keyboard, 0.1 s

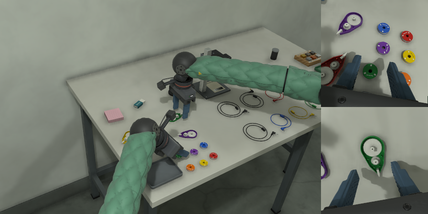R 112 843 1060, 0 100 0, -51 0 86, 56. L 100 836 845, 57 71 42, 60 0 -80, 46. Camera 873, 3 62 79, 100 -4 0

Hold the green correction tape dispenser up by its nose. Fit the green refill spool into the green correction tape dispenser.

R> d1 f3 w2 x16 L> a1 f3 x8
